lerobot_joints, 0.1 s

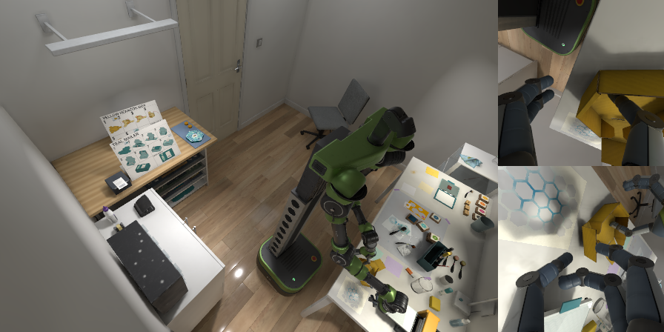R joints -13 20 61 -1 -81 -115, 512 -47 840, -39 49 -78, -48 62 62, 9, tips 0 -21 145, 12 29 147, -12 -20 110. L joints -26 -19 98 -16 -52 -117, 344 70 790, -8 -33 -94, 89 39 -22, 80, tips 0 49 146, 12 -48 147, -12 -48 147. Torso joints 743. Base. Camera 182 -910 2278, -44 48 -76, 65 75 10
{"right_j1.pos": -12.6, "right_j2.pos": 20.1, "right_j3.pos": 61.5, "right_j4.pos": -1.4, "right_j5.pos": -81.3, "right_j6.pos": -115.3, "right_grip.pos": 7, "right_thumb_x.pos": 0.0, "right_thumb_y.pos": -20.9, "right_thumb_z.pos": 145.2, "right_index_x.pos": 11.5, "right_index_y.pos": 29.3, "right_index_z.pos": 146.5, "right_middle_x.pos": -11.5, "right_middle_y.pos": -19.6, "right_middle_z.pos": 110.3, "left_j1.pos": -25.8, "left_j2.pos": -18.8, "left_j3.pos": 97.7, "left_j4.pos": -16.4, "left_j5.pos": -51.9, "left_j6.pos": -116.6, "left_grip.pos": 64, "left_thumb_x.pos": 0.0, "left_thumb_y.pos": 49.2, "left_thumb_z.pos": 145.7, "left_index_x.pos": 11.5, "left_index_y.pos": -48.2, "left_index_z.pos": 146.9, "left_middle_x.pos": -11.5, "left_middle_y.pos": -48.2, "left_middle_z.pos": 146.9, "t1.pos": 743.4, "forward.pos": 0.0, "left.pos": 0.0, "turn_left.pos": 0.0}

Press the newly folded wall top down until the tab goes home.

{"right_j1.pos": -10.9, "right_j2.pos": 24.0, "right_j3.pos": 50.0, "right_j4.pos": 3.3, "right_j5.pos": -75.9, "right_j6.pos": -118.2, "right_grip.pos": 7, "right_thumb_x.pos": 0.0, "right_thumb_y.pos": -21.2, "right_thumb_z.pos": 145.3, "right_index_x.pos": 11.5, "right_index_y.pos": 29.1, "right_index_z.pos": 146.2, "right_middle_x.pos": -11.5, "right_middle_y.pos": -20.1, "right_middle_z.pos": 110.6, "left_j1.pos": -25.1, "left_j2.pos": -18.2, "left_j3.pos": 96.6, "left_j4.pos": -14.9, "left_j5.pos": -52.0, "left_j6.pos": -117.9, "left_grip.pos": 69, "left_thumb_x.pos": 0.0, "left_thumb_y.pos": 55.4, "left_thumb_z.pos": 145.8, "left_index_x.pos": 11.5, "left_index_y.pos": -48.1, "left_index_z.pos": 147.0, "left_middle_x.pos": -11.5, "left_middle_y.pos": -48.1, "left_middle_z.pos": 147.0, "t1.pos": 742.9, "forward.pos": 0.2, "left.pos": 0.1, "turn_left.pos": 0.0}
